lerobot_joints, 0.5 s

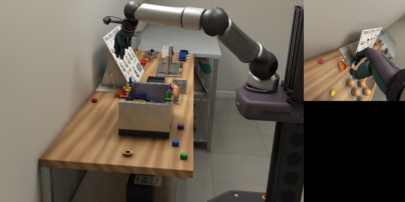R joints -40 57 -78 70 30 61 43, 666 -61 212, 1 -2 -100, 46 -89 2, 17, tips 15 31 124, 24 63 125, 6 63 125, -10 40 66, -21 39 60. Torso joints 584. Base. Camera 375 1628 593, 8 -94 -33, -99 -10 3
{"j1.pos": -40.4, "j2.pos": 57.0, "j3.pos": -78.0, "j4.pos": 69.9, "j5.pos": 30.5, "j6.pos": 61.4, "j7.pos": 42.5, "grip.pos": 18, "thumb_x.pos": 15.0, "thumb_y.pos": 30.5, "thumb_z.pos": 124.4, "index_x.pos": 23.9, "index_y.pos": 63.0, "index_z.pos": 125.5, "middle_x.pos": 6.4, "middle_y.pos": 62.6, "middle_z.pos": 125.0, "ring_x.pos": -9.8, "ring_y.pos": 40.1, "ring_z.pos": 65.8, "little_x.pos": -21.4, "little_y.pos": 38.9, "little_z.pos": 59.5, "t1.pos": 583.9, "forward.pos": 0.0, "left.pos": 0.0, "turn_left.pos": 0.0}

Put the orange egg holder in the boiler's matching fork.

{"j1.pos": -26.4, "j2.pos": 64.0, "j3.pos": -70.2, "j4.pos": 60.0, "j5.pos": 34.1, "j6.pos": 57.5, "j7.pos": 41.4, "grip.pos": 18, "thumb_x.pos": 14.9, "thumb_y.pos": 30.6, "thumb_z.pos": 124.3, "index_x.pos": 23.9, "index_y.pos": 63.0, "index_z.pos": 125.5, "middle_x.pos": 6.4, "middle_y.pos": 62.6, "middle_z.pos": 125.1, "ring_x.pos": -9.9, "ring_y.pos": 40.1, "ring_z.pos": 65.8, "little_x.pos": -21.3, "little_y.pos": 38.9, "little_z.pos": 60.0, "t1.pos": 583.9, "forward.pos": 0.0, "left.pos": 0.1, "turn_left.pos": 0.0}
